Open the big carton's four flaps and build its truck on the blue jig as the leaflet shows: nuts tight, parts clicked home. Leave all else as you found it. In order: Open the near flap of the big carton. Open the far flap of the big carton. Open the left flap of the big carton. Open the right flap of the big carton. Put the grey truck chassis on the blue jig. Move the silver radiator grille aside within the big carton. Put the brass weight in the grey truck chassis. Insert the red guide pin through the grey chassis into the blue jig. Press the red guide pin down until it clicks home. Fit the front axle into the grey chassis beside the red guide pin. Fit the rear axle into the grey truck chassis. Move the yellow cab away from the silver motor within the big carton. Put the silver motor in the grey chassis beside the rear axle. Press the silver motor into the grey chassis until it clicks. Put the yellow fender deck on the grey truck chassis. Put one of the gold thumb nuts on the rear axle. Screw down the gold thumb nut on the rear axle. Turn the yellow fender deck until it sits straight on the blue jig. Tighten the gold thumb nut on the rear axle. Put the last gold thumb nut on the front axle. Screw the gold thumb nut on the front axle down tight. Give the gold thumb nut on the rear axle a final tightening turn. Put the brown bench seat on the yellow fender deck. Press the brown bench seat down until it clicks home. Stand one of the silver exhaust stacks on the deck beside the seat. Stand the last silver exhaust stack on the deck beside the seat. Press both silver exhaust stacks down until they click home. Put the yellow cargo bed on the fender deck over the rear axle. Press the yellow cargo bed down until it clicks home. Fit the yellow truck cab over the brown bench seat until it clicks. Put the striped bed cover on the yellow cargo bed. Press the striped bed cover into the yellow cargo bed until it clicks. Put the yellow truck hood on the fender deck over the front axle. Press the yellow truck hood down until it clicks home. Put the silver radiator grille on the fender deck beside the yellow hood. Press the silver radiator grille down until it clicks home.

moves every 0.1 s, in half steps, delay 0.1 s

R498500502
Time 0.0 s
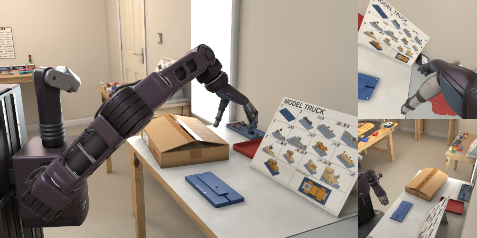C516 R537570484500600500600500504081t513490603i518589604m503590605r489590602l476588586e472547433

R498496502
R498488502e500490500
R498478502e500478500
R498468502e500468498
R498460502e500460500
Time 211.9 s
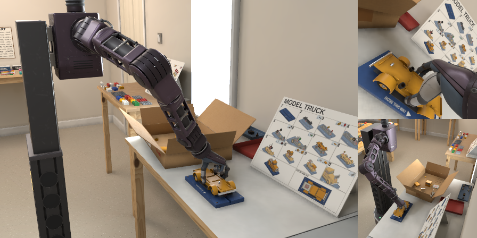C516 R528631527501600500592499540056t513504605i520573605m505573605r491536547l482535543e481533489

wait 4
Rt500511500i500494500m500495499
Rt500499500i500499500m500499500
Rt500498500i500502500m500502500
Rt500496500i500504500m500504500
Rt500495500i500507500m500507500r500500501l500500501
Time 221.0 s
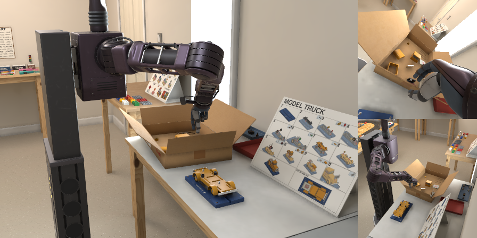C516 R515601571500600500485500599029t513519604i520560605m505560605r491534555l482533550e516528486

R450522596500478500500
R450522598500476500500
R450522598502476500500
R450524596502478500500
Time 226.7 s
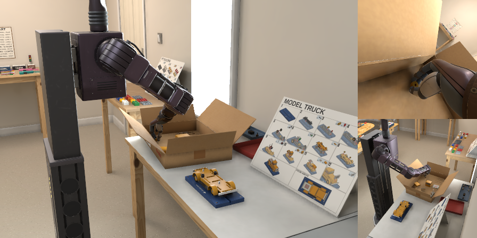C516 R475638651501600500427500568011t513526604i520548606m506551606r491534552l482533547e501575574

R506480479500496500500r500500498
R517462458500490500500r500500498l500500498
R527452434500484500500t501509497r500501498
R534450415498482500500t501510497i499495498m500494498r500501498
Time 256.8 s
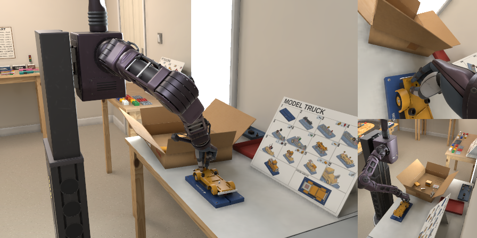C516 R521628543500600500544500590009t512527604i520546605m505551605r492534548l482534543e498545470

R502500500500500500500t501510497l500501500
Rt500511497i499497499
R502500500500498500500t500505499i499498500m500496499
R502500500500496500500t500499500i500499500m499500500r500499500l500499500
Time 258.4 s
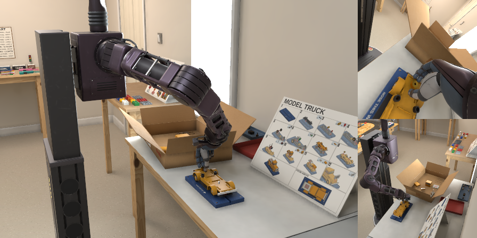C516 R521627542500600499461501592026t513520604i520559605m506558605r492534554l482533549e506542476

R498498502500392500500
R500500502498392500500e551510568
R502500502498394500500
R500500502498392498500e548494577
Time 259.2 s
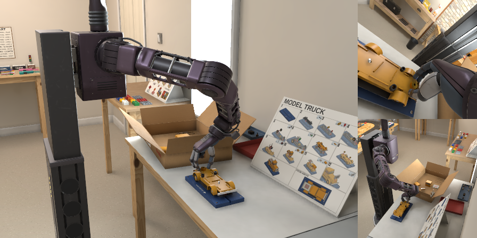C516 R521627543499600500405500467025t513520604i520558605m506558605r492534556l482533550e525543504

R500502500500426498500
R500500500500458500500
hold
hold
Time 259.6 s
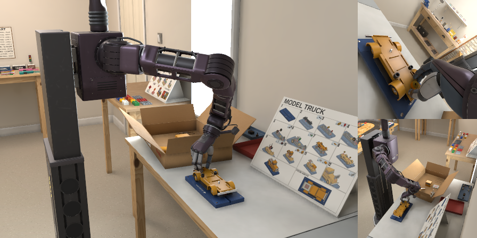C516 R521628543499600500427500431025t513520604i520558605m506558605r492534556l482533550e529539514

R498500502500500498500
hold
Rt500502500i500497500m500499500
R498498500500502500500t500504500i500495500m500496500
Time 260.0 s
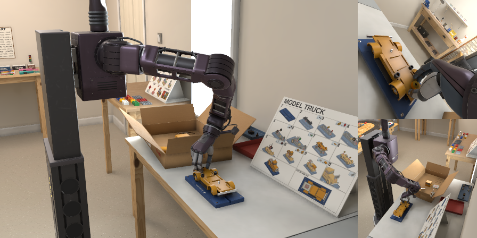C516 R521628543500600500427500431025t513520604i520558605m506558605r492534556l482533550e529539515

R496498499500506500500t500504500i500495500
R496498499500508500500t500504500i500494500m500496500
R496500501500508500500t500504500i500494500m500496500
R498500500500524500500t500501500i500494500m500496500
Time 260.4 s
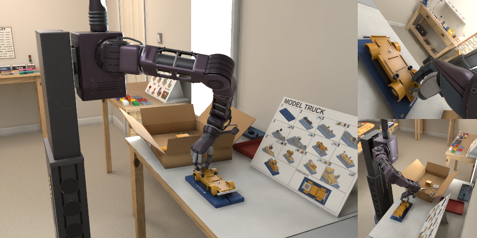C516 R521628543500600500425500434016t513524604i520552606m505554605r492534556l482533550e529539514

R498500500500546500500t500498500i500494500m500496501
R498500500500570500500i500499499m500496500e490502465
R498500502500586500500t500504499i500498499m500500499
R498500502500594500500t501509498i499497498m500498498r499500498l500500499
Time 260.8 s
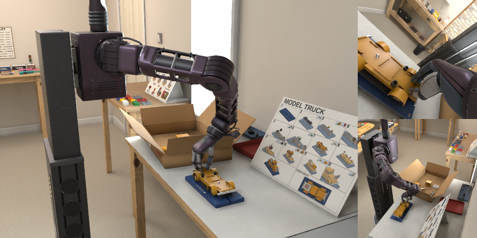C516 R521628542500600500406500467014t513523604i520548605m506551606r492534556l482533550e527540509

R497500505500600500500t501511498i499495499m499497498l500500498
R496498503500604500500r500500497
R498498502500606500500t501509498m499496499l501500498
R499500504500606498500i499494498m500495499r500500498l501500498
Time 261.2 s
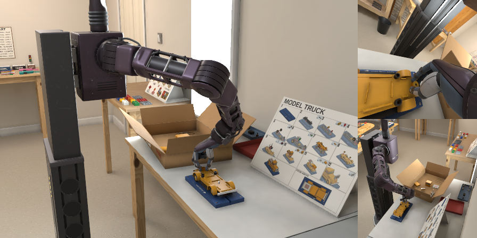C516 R521628543500600500408500539010t513526604i520547606m505551605r492534553l482533548e521541495

R499500504500606498500t501510497m500495498r500500498
R501500504502604500500t501511496i498493497m500495498r500500498l500500498
R500500502502604500500t501512496r500500498l500500498
R500500502500590500500t501510497i498494498r500500498e458498457
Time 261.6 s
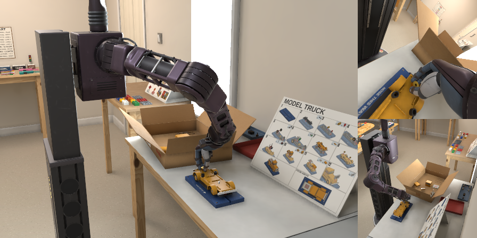C516 R521628543500600499460500592010t512527604i520547605m505551605r492533551l482533546e511541481

R500500502500566500500t501511497r500500498l500500498
R502500502500552500500r500501498l500501498
R501500504500550500500m500494498e478504481
R499500504500550500500i498492497
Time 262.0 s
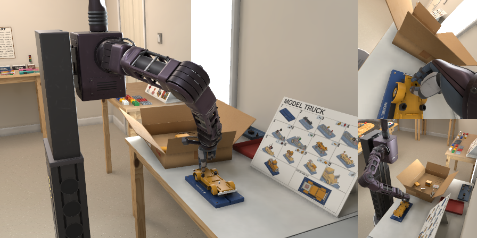C516 R521628543500600499507501600010t512527604i520547606m505551605r492534549l482534544e505539475

R498500502500552500500
R502500502500552498500t502512497i499494498r499501499l500501500
R504500501500538498500
Rt503510497i499496498m499495498
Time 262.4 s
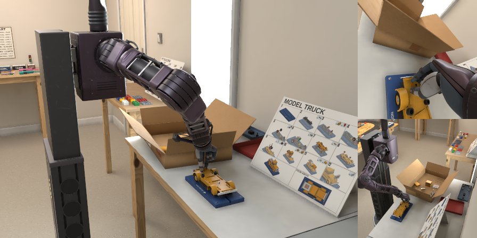C516 R521628543500600499541501591009t511526604i520546605m506551605r492535548l482535543e499544471

Rt503508498i499497499m499496498r500501499
Rt503510497m499495498
Rt502511497i499495498m500495498
R500500500t501507498i499497499m500497499
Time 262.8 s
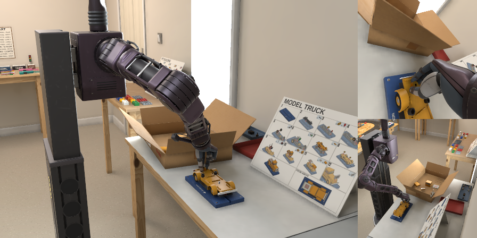C516 R521628543500600500544500590010t512526604i520546605m505551605r492536547l482535543e499545470

R500500500500498500500t500501500i500499500m500499500
R500500500500494500500t500498500i500502500m500502500
R500500500500492500500t500496500i500504500m500504500
R500500500500486500500t500493500i501511500m500508500r500499501l500499501
R498500500500470500500i501513500r500498503l500500502
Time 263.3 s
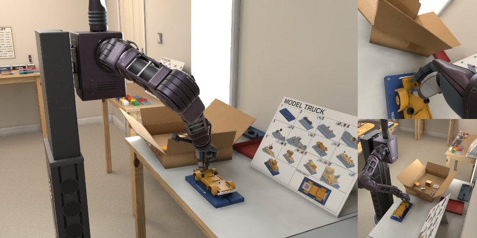C516 R521628543500600500541500591013t512524605i520548605m505553605r492536547l482535543e499544470

R498498502500456500500t500498500i500513500m500503500r500498505l500499503
R501498504500450500500i499512500e525480514
R502498502498450498500i499509500l501498504
R498496502500450500500i499500500r500500502
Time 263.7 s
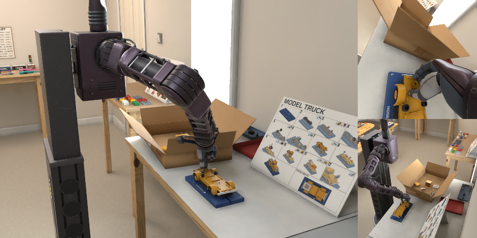C516 R521628543500600500515500599027t512520605i520561605m505558605r492534551l482534546e502541473

R496496503500448500500i500496501l501499503e510510510
R496496503500430500500i500495501r500500502
R498498502500410500500r500500502
R501498504500396502500i500498500l500500501
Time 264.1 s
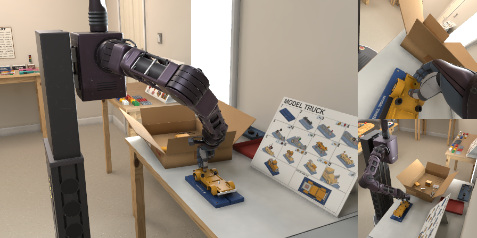C516 R521627542501600499475501597026t512520605i520560605m505558605r492534553l482533549e506542475

R501498504500392502500
R498500502500392500500r500500501e550512566
R498500500500392500500
R500500500498392498500e548498575
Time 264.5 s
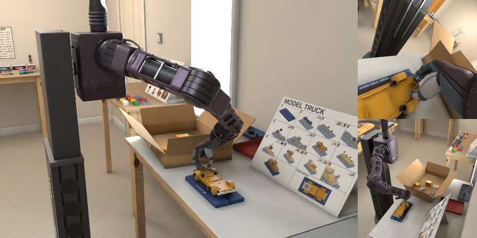C516 R521627543500600501415499553025t512520605i520558606m505558605r492533555l482533550e515546487

R500500500498394498500e549482581
R500500500498398498500e548468585
R500502500498402498500e538472579
R500504500498410498500e529474570
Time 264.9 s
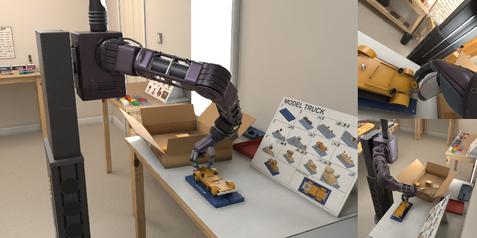C516 R521627543499600501402500481025t512520605i520558606m505558605r492533555l482533550e524543503

R500504500498418498500
R500502500498448498500e510490535
R498500500500478500500
R498500500500496500500
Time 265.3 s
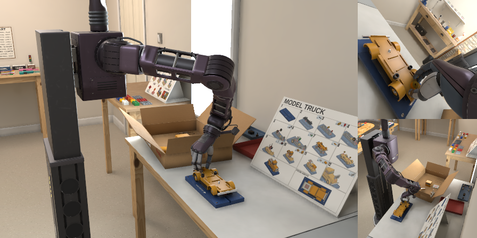C516 R521628543500600500426500432025t512520605i520558606m505558605r492533555l482533550e528539514

hold
hold
R498498500500504500500t500505500i500494500m500495500
R496498499500506500500
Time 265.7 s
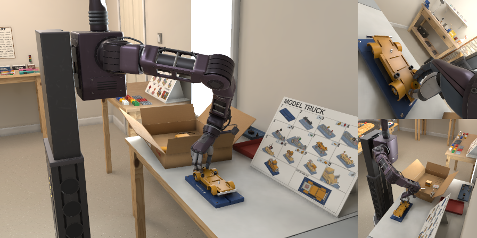C516 R521628543500600500428500431025t512520605i520558606m505558605r492533555l482533550e529539515

R496498499500508500500t500505500i500494500m500495500
R498500500500512500500i500494500m500494500
R498500502500532498500t501500500i500494500m500495500
R498500502500554498500i500494500m500494500e494500475
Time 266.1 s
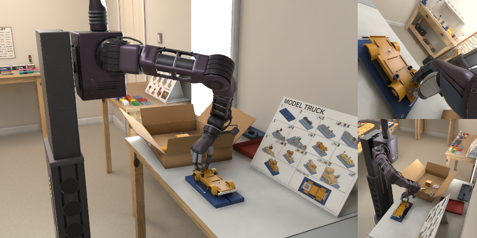C516 R521628542500600500424500435015t512524605i520551606m505552606r492533555l482533550e528540513

R498500500500574500500t500502499m500499499
R498500502500588500500t500507498i500497498m500497498
R499500504500596500500t501512497i499496498m500495497r500500498l500500498
R499498504500602500500t502513497i499495498m500493497
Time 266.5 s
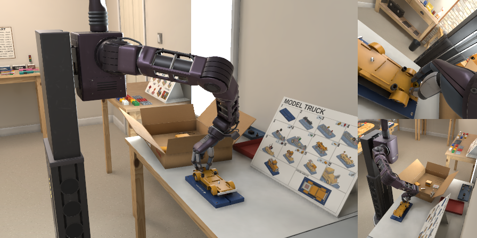C516 R521628542500600500402500480012t512525604i520547606m505551606r492533555l482533550e526540505

R499498504502604500500i499495498r500500497l501500498
R498498502502606500500t501511497m499492497l501500498
R499500504500606500500m499494498r500500498
R499500504500606500500r500500498l500500498
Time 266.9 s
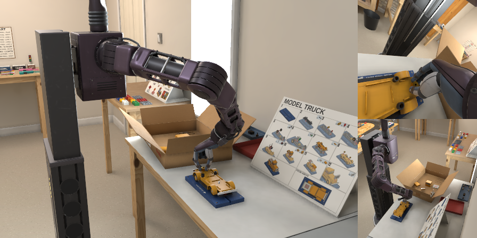C516 R521628543500600500415500552010t513526605i520547605m506550605r492533553l483533548e518542490

R500500502500606498500
R500500502500602498500r500500498l500500498
R500500502500580500500m500493497r500500498
R500500502500558500500
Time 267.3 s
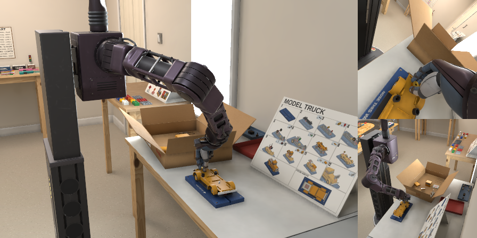C516 R521628543500600499473501596010t513527604i520547605m505550606r492533551l482533546e508540478

R500500502500546500500r500501498l500501498e488494488
R498500502500544500500
R496500503500546500500
R498500502500550500500
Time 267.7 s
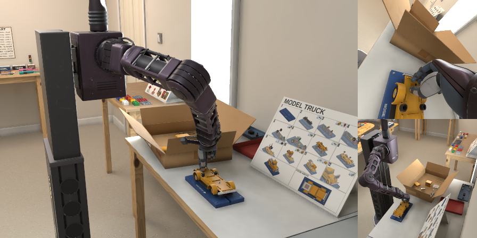C516 R521628543500600499511501599010t513527604i520547605m505550606r492534548l482534544e505539475

R500500502500554500500r500501499l500501499
R502498502502540498500
R502498502502520498500
hold
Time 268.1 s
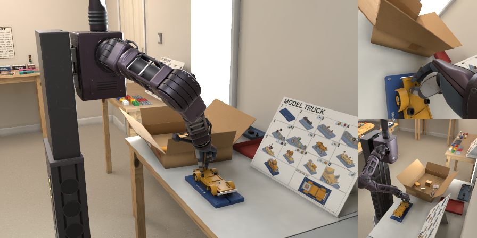C516 R521628543500600500543500590009t513527604i520546605m505551606r492535547l482535543e499544471

Rr499501500
hold
R500500500500498500500t501508498i499498499m500495498r500501500
R500500500500496500500t500502500i500499500m500499500r501500500
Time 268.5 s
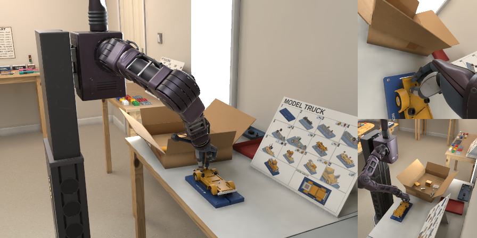C516 R521628543500600500545500589009t513527604i520546605m505551606r491536547l482535543e499544470

R500500500500494500500t500498500i500501500m500502500r501499500
R500500500500494500500t500496500i500503500m500503500r500499500
R498500500498488500500t500494500i501509500m500507500r500499501l500500501
R498500500498472500500t500493500i501512500m500507499l501498502
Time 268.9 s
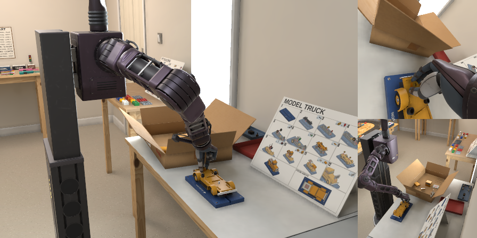C516 R521628543500600500541500591014t513524605i520548605m506553606r492535547l482535542e499544471

R498498502500456500500t500497500i500513500m500504499r500499505l500499503
R500496502500452500500i499512501l501498504e527474516
R502498502500454500500t500501500i499509501l500499505
R500498502500454500500i499500501e514498512
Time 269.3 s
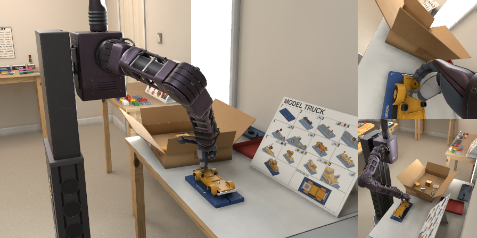C516 R521628543500600500513500599028t513520605i520562605m506558605r492534552l482533546e503540473

R499496504500454500500i500496500r499500502
R494496503500444500500i500495500
R496496503500422500500l500500501
R498498502500402500500r500500502
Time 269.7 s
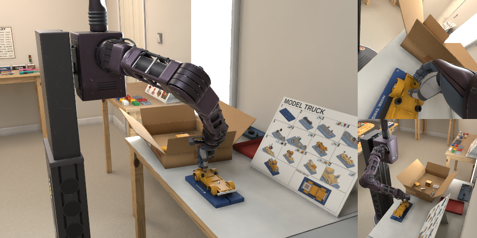C516 R521627543500600500475501597026t513520605i520559605m506558605r491534554l482532549e506540476

R500498502500394500500
R498500502500392500500
R498500502498392500500e551512572
R500500502498392500500e552500578
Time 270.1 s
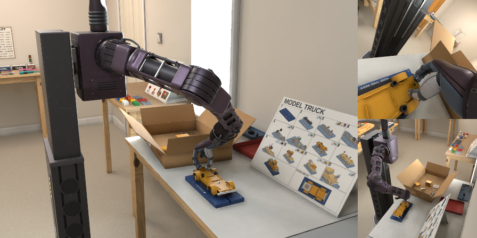C516 R521627543500600501415500553025t513520605i520558605m506558605r492534555l482532550e514544485

R502500500498394500500
R500500500498396498500e542486578
R500502500498400498500e538476577
R500502500498404498500e534470577
